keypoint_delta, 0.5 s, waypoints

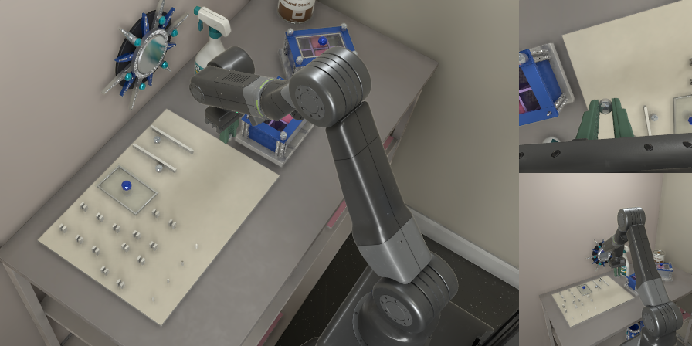R 26 1288 955, 0 100 -1, -68 0 -73, 16. Base. Camera 1445, 6 83 55, 100 -8 0

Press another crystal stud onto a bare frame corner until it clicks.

R548517596490499486507499515
